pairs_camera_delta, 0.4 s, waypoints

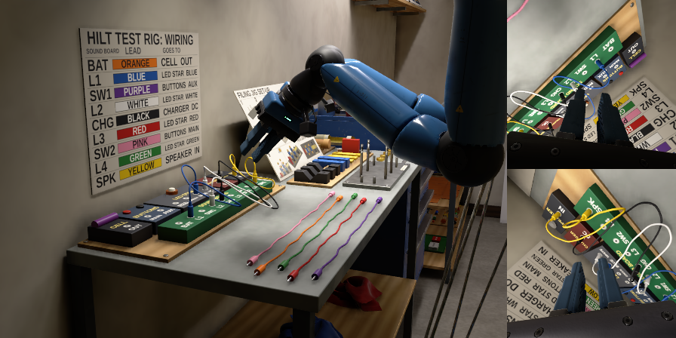R 43 -91 1341, -57 69 44, 36 69 -63, 20. L -4 -36 1102, -62 69 37, -77 -47 -43, 20. Base. Camera 1236, -1 -98 -22

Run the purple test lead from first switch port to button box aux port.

R: position x=+119 y=+6 z=-3 rotation rx=+16.4 ry=+3.5 rz=-21.9 | L: position x=+54 y=+24 z=-87 rotation rx=-28.3 ry=+3.6 rz=-3.4 | base forward=+0 left=+0 turn_left=+0.0
